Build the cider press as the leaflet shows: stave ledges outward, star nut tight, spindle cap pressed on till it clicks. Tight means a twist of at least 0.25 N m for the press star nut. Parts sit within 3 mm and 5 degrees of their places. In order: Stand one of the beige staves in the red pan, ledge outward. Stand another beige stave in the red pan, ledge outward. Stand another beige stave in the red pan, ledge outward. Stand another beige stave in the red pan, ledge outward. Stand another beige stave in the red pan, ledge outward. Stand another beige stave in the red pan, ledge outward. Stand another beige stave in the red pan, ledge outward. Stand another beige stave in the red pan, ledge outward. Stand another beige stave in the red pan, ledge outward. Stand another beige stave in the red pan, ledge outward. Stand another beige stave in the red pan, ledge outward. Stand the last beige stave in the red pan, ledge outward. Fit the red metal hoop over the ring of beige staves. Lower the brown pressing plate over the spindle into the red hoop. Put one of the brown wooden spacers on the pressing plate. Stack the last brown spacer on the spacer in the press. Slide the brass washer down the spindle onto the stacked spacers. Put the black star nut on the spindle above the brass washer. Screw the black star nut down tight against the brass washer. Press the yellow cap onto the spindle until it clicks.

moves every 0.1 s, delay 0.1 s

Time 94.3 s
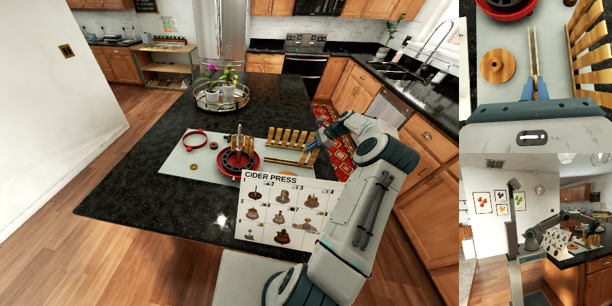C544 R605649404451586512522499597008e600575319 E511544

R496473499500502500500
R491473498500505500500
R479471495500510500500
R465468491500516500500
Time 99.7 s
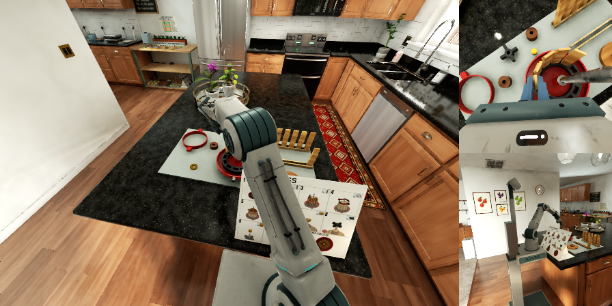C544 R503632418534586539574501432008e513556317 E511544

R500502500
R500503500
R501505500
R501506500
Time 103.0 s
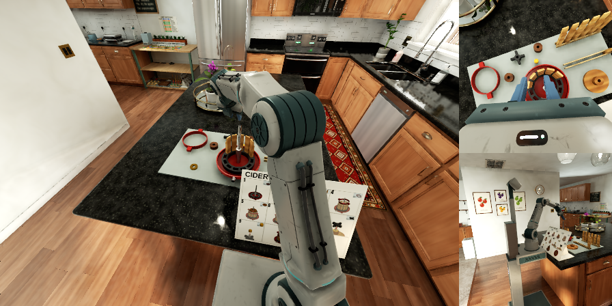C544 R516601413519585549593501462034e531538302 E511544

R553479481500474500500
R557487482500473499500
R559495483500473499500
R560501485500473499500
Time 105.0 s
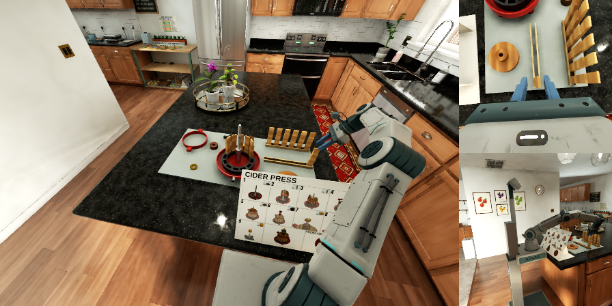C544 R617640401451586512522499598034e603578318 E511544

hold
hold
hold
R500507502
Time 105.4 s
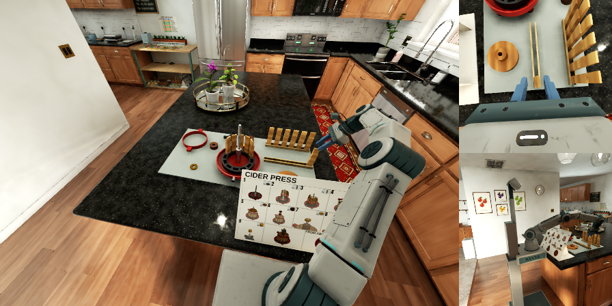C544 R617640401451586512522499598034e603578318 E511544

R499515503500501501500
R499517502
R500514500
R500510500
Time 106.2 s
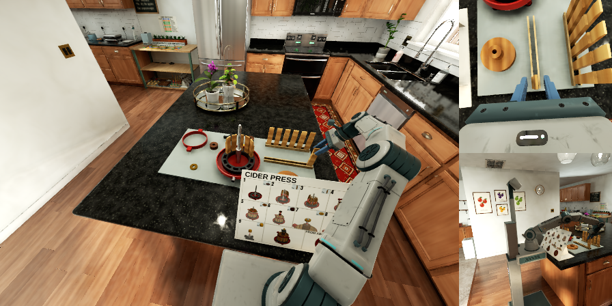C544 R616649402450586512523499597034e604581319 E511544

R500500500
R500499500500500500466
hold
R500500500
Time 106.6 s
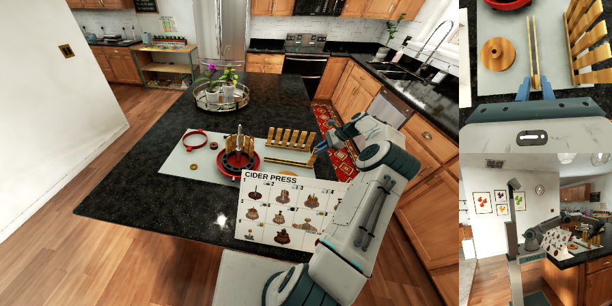C544 R616649402450586512523499597008e604581319 E511544

hold
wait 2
R500490500
R500481500
R497476499500501500500
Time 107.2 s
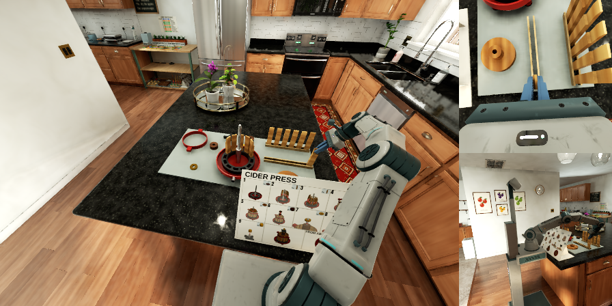C544 R616646402450586512523499597008e604580318 E511544

R491477498500503500500
R478475496500508500500
R465474493500514500500
R453474490500518500500
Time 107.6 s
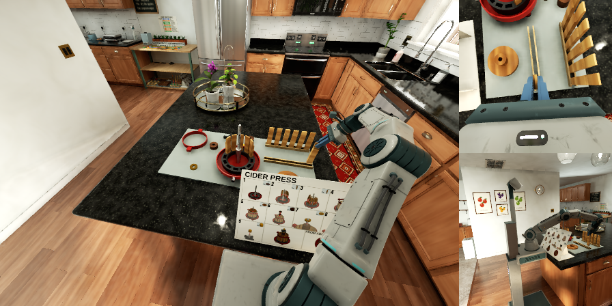C544 R610636401451586517531499595008e599565312 E511544

R446476488500520500500
R443478488500521500500
R442480488500522500500
R442483489500522500500
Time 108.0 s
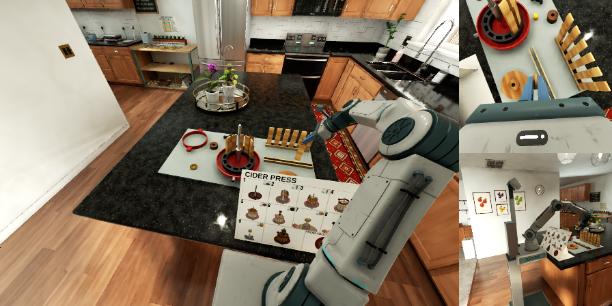C544 R587626396459586531559498581008e583543298 E511544

R441485490500522500500
R441487491500521500500
R440489492500521501500
R440491493500520501500
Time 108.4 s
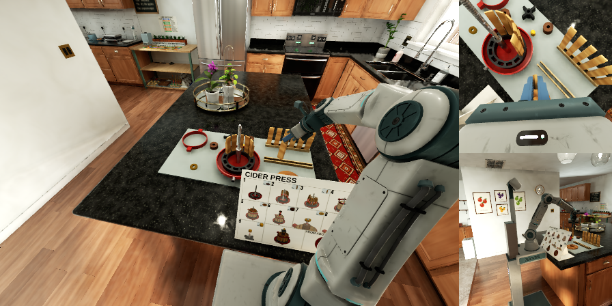C544 R558619392473585545584498554008e564532287 E511544

R439493495500520500500
R440496498500520500500
R441499500500519500500
R443502504500519501500
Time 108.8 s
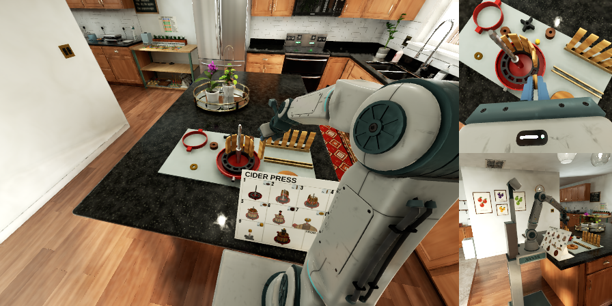C544 R536618391485585550595498531008e549529283 E511544

R444505508500519501500
R445509515500519501500
R448514522500519500500
R456519529500519500500
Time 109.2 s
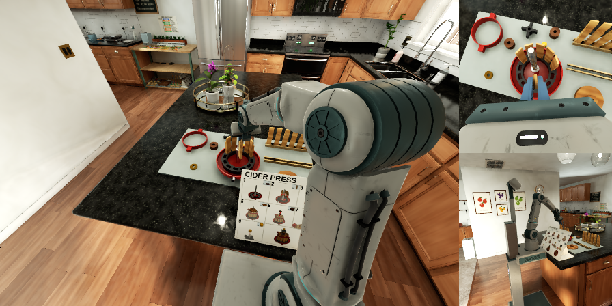C544 R512620396498585553600500504008e533533291 E511544

R465522534501519500500
R476523529501515501500
R486522520501509501500
R496514510500504500500
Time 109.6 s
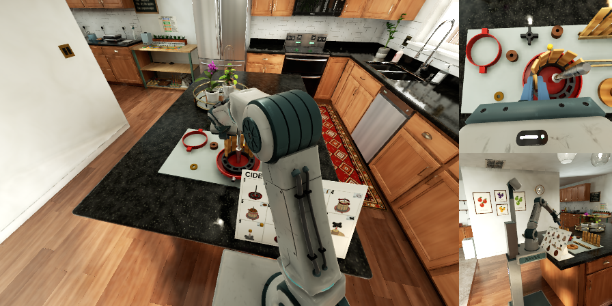C544 R498630408510585552598500480008e519543304 E511544

R500506503500502500500
R500501500
hold
hold
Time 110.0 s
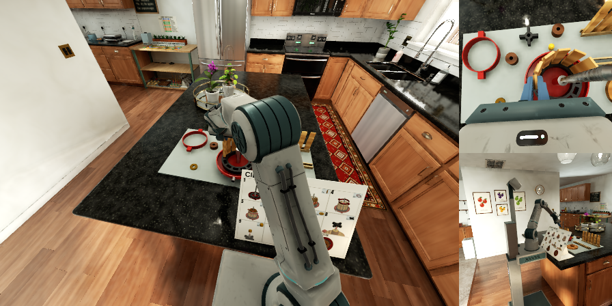C544 R498632410512585552597500478008e518544305 E511544

R501500500500500501500
R501501499
R501503499500499501500
R500505500
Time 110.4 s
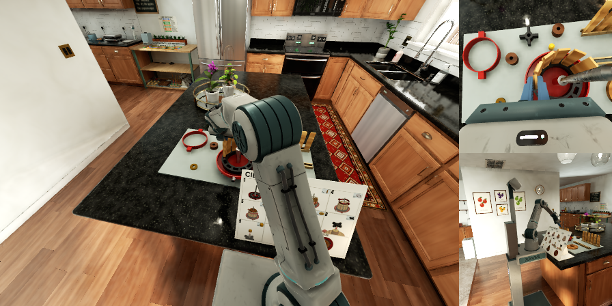C544 R498633410511585552598501478008e518544305 E511544

R500505501
R500505500
R500506499
R500506499
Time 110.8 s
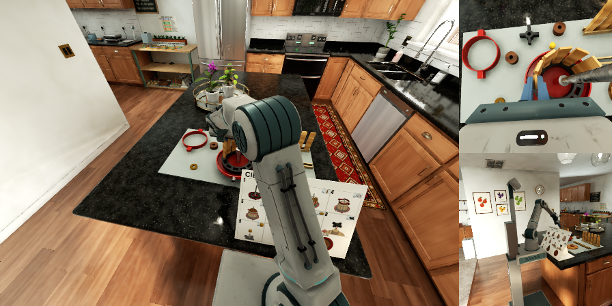C544 R498635410510585552598501479008e518545306 E511544

R500506500
R500506500
R500506500
R500505500
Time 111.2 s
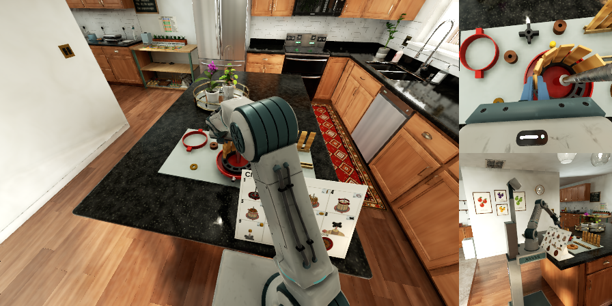C544 R498638410511585552598501479008e517546307 E511544

R500505500
R500505500
R500506499
hold
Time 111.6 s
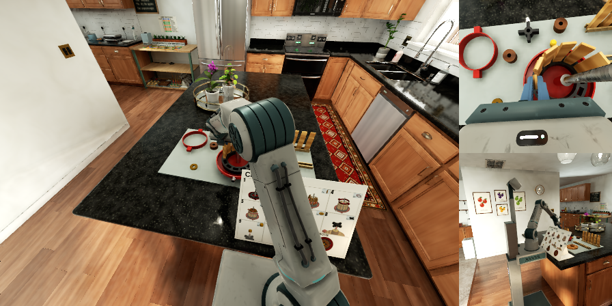C544 R498640410511585552598501478008e516547308 E511544

R500501500
hold
hold
R500500500500500500514
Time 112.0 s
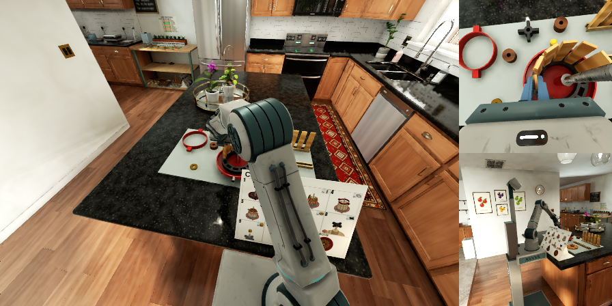C544 R498641410511585552598501478008e516547308 E511544

R500500500500500500510
hold
hold
hold
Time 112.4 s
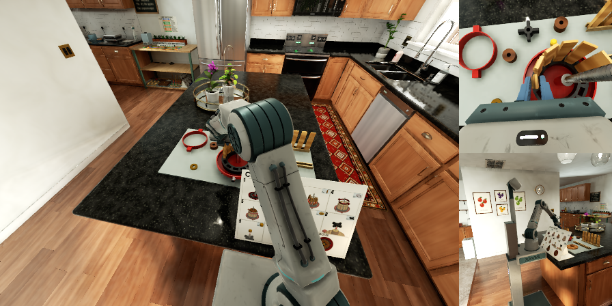C544 R498641410511585552598501478018e516547308 E511544

R500492500
R501482499
R502474496
R502472491499498500532
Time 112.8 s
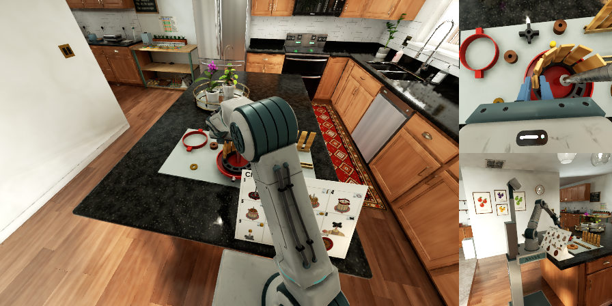C544 R498633409510585552598501479018e518544305 E511544

R507471481499495500500
R514471470499492500500
R524474465499489500500
R531479467499486500500
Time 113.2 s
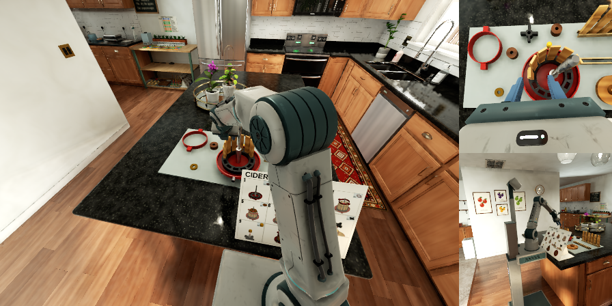C544 R504622398505585552599501490050e528535294 E511544

R542487473499484500500
R552493478498482500500
R559499484498481500500
R562503490498481499500
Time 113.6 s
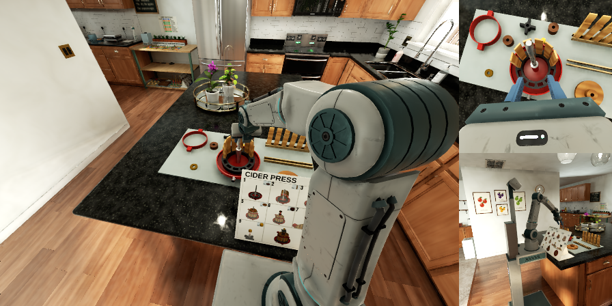C544 R528619388490586549598500519050e543528282 E511544

R563508494498481499500
R562512497498480499500
R562516500499480499500
R561519503499480499500
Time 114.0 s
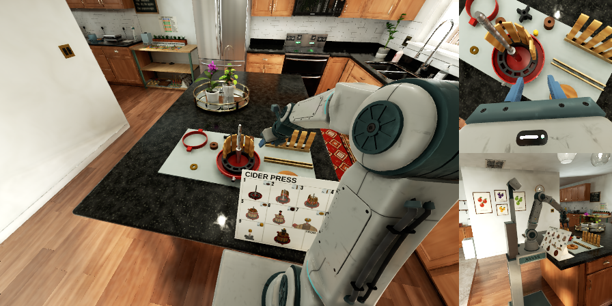C544 R551624387480588544590499543050e556530284 E511544

R559523504498479498500
R558526506498479498500
R557528508499479498500
R556530509499479499500
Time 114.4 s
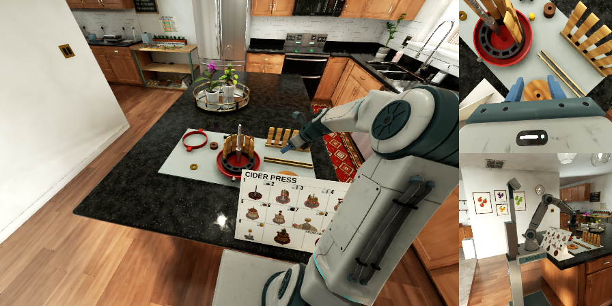C544 R579636389469589532570499571050e574538296 E511544

R554531509499480499500
R554533510499480498500
R552535512500480498500
R551537513500480498500
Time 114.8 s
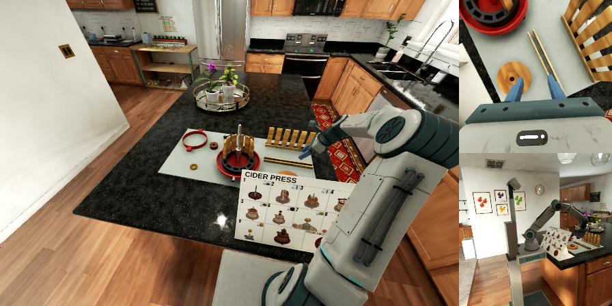C544 R600648393463590522549499587050e592556308 E511544

R547537513500481498500
R542537512500482498500
R530533509500486498500
R517526507500491499500
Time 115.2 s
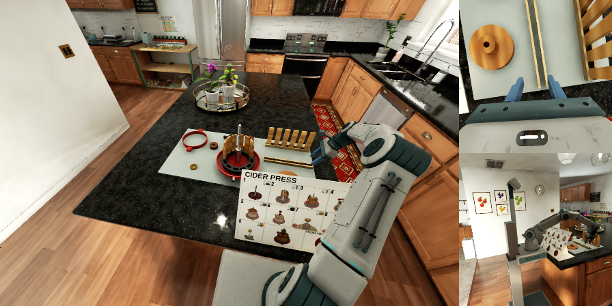C544 R617664398461591511524499597050e603579318 E511544

R506514504500496499500
R501505502
hold
hold
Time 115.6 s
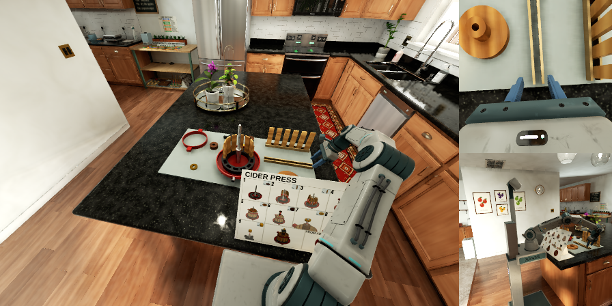C544 R619668399461592509521499598050e604584320 E511544

R496507501
R492515502500501500500
R491517502
R493514502
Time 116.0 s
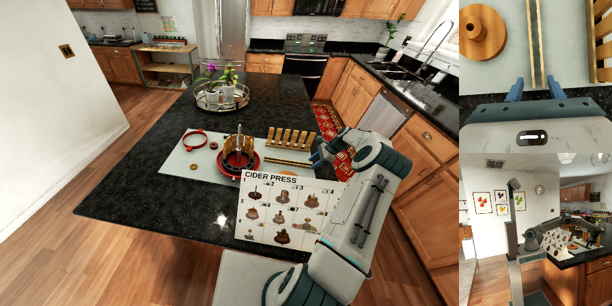C544 R617673400461592510521499598050e604585321 E511544

R495510501
R496508500
R497505500
R498503500
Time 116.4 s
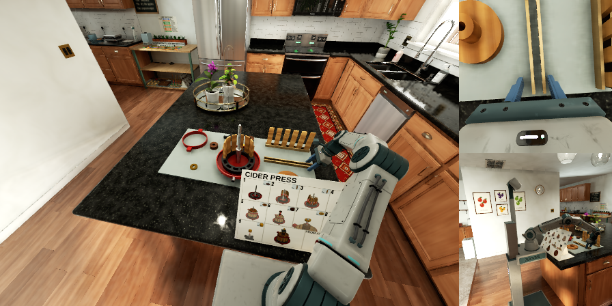C544 R615676400461592510521499598050e604586322 E511544

R499501497
R499500493
R498499489
R497500487500499500500
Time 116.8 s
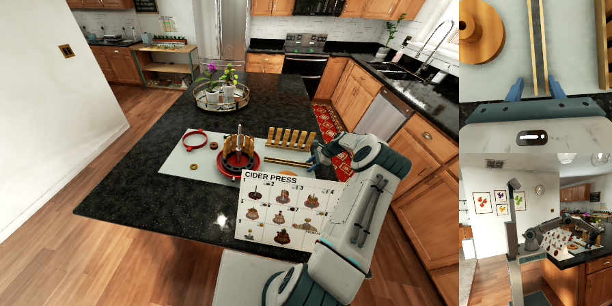C544 R614677398462592511522498598052e604584320 E511544

R496500483
R495499479
R497500481
R497500481
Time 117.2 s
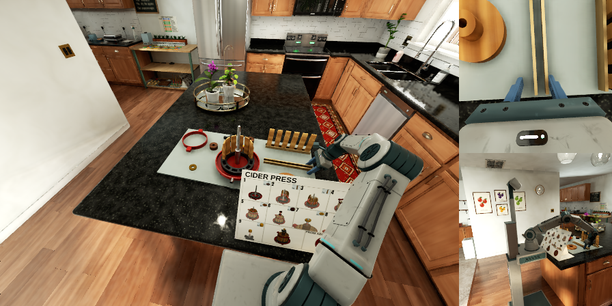C544 R613677393462592511522497598052e604579317 E511544

R495500477498500501500e499486491
R494500476498501501500
R493500476498501500500
R491500475499501501500
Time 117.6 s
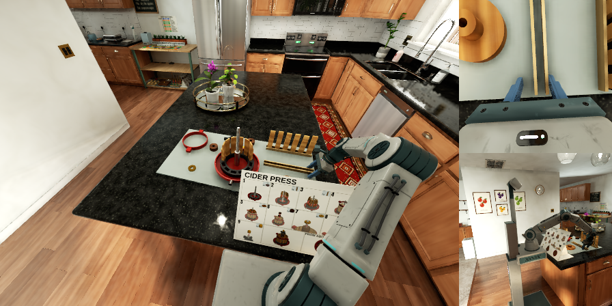C544 R612677386463592512525497597052e604573313 E511544

R490500475498501501500
R491500476498500501500
R493500479498500501500
R494500481499500501500
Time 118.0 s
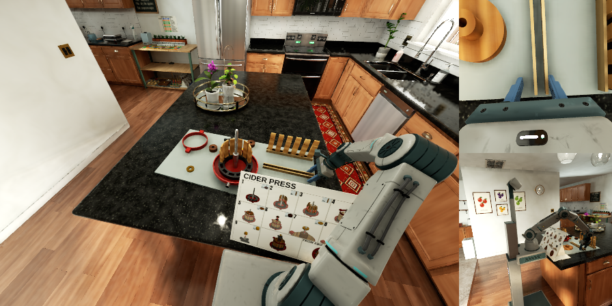C544 R609677379463592514528497596052e604568308 E511544

R496500484499500501500
R495500486498500501500
R496500489
hold
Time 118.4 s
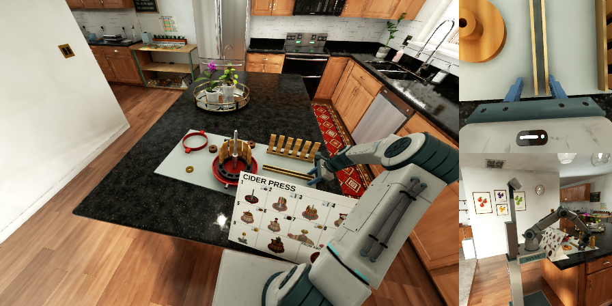C544 R608677377463592515530497595053e604566306 E511544

hold
R497500490
hold
hold
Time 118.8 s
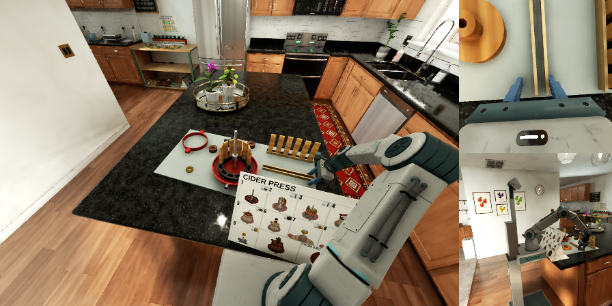C544 R608677377463592515530497595052e604566306 E511544

hold
hold
hold
hold
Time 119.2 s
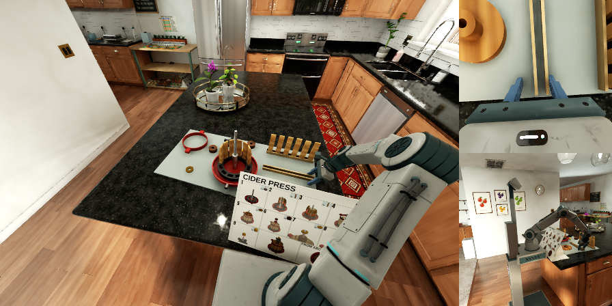C544 R608677377463592515530497595053e604566306 E511544

hold
hold
hold
hold
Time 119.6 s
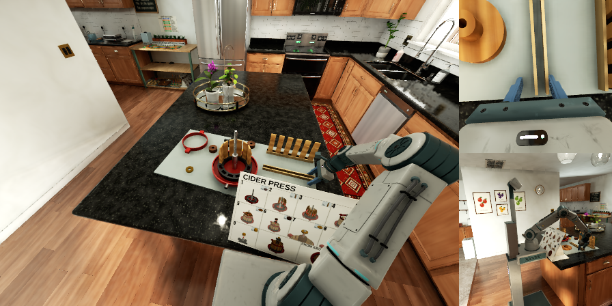C544 R608677377463592515530497595052e604566306 E511544

hold
hold
hold
hold
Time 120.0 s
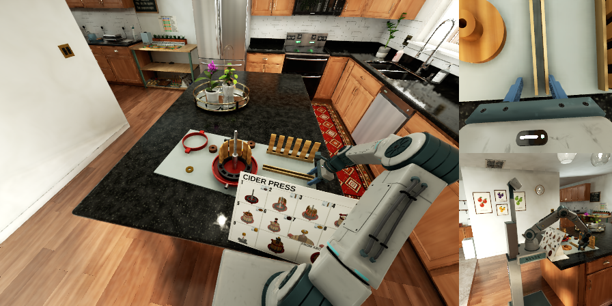C544 R608677377463592515530497595052e604566306 E511544

hold
hold
hold
hold
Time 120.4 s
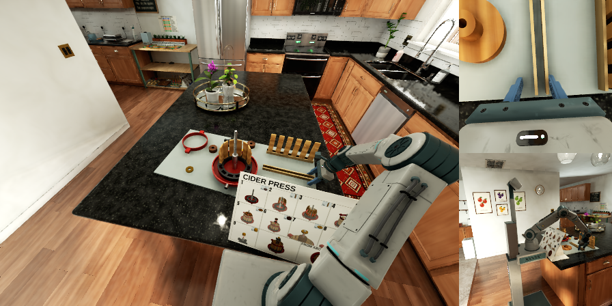C544 R608677377463592515530497595052e604566306 E511544

R497500491
R499500497
R501498502
R505491501
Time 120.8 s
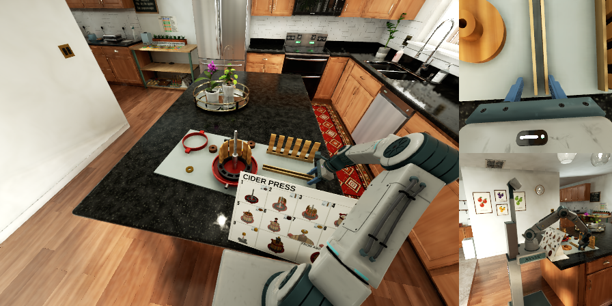C544 R609677378462592513529498596050e604567308 E511544

R508482500
R507479500
R503480502500500500484
R494478511
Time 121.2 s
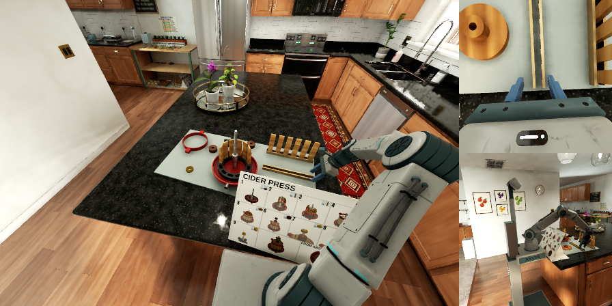C544 R611669378462592513529499596035e603564306 E511544

R484474522500500501500
R473469533501500502500
R466467540501501503500
R463466542501501503500
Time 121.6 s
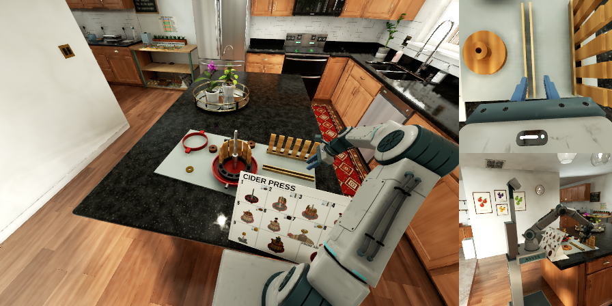C544 R601656391460591514529499596034e597562311 E511544

R462468542501501503500
R461470543501501504500
R460472544501501504500
R460475545501501504500
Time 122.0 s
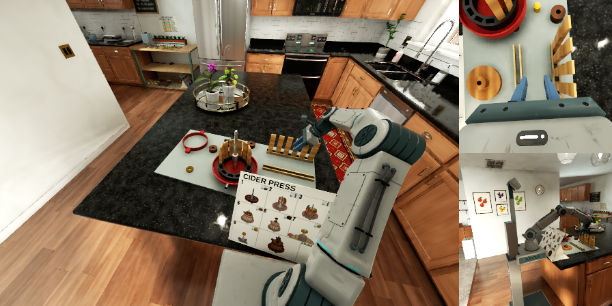C544 R584643410455588515531499595034e589565320 E511544

R460480546501501504500
R464489544501501503500
R469497539501501502500
R479505527
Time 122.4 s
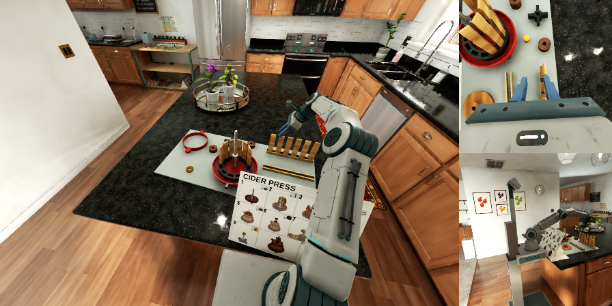C544 R569637428452586517532500595034e580578333 E511544

R489510515
R497508506
hold
R500500500
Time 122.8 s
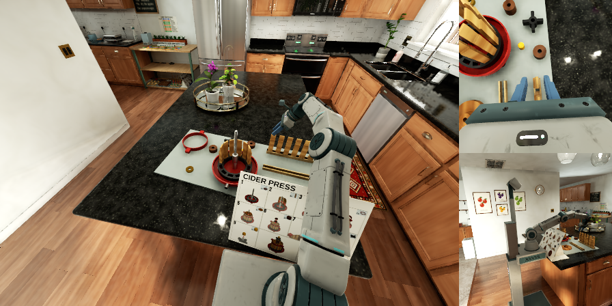C544 R566640432452586517532499595034e578583336 E511544

hold
R500501500
R500507500501500500500
R501514500
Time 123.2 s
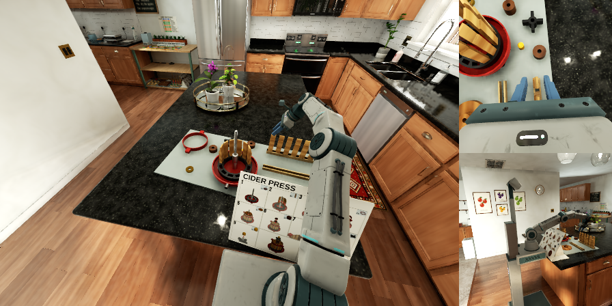C544 R566641432452586518532499595034e578583336 E511544

R501516500
R500515501
R500511500
R500508500
